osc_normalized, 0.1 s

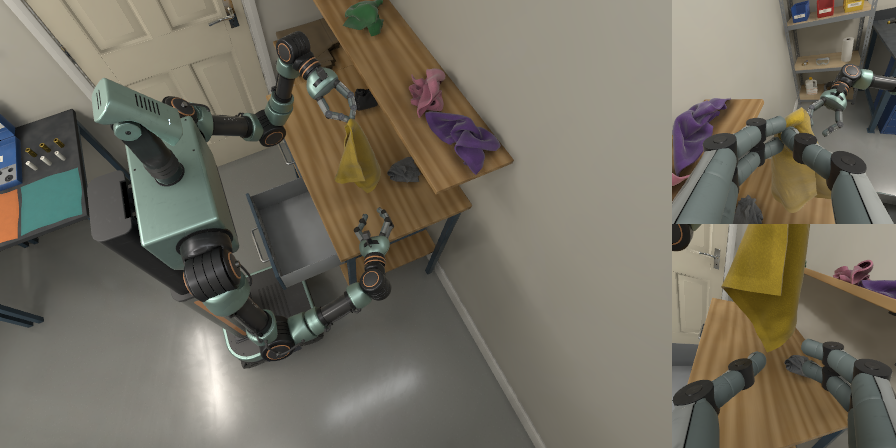R 515 -117 1086, 36 92 -18, 89 -28 37, 34, tips 0 -26 145, 12 25 146, -12 25 146. L 519 78 1329, 34 -83 -44, -93 -24 -26, 0, tips 0 6 145, 12 -6 146, -12 -7 146. Base. Camera 277 -608 2148, 10 43 -90, 93 -35 -6

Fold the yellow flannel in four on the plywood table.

[0.000, 0.000, 0.000, 0.000, 0.000, 0.000, 0.47, 0.000, 0.000, 0.000, 0.000, 0.000, 0.000, 0.000, 0.000, 0.000, 0.000, 0.000, 0.000, 0.000, 0.000, 0.000, 1.00, 0.000, 0.000, 0.000, 0.000, 0.000, 0.000, 0.000, 0.000, 0.000, 0.000, 0.000, 0.000]
